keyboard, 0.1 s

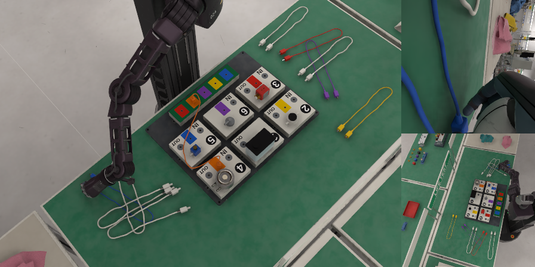R -493 1473 514, -63 67 39, -53 0 -85, 13, tips 13 21 104, 13 57 105, 5 37 62, -9 34 55, -18 33 50. Base. Camera 1486, -5 90 44, 100 5 0

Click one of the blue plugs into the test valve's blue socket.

> x1 thumb 0 2 0 index 0 -2 0
